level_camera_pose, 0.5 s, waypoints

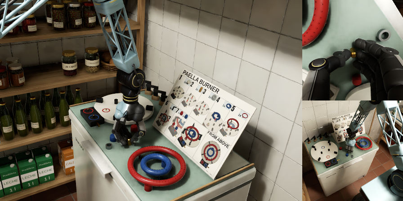R -51 726 1046, 0 100 0, -96 1 29, 11, tips 0 -16 175, 30 13 176, 0 18 178, -30 11 176. Base. Camera 1623, 2 46 89, 100 -5 0
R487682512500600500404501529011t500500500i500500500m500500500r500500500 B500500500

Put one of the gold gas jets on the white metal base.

R483671518501600500402501520000t500505498m500492497
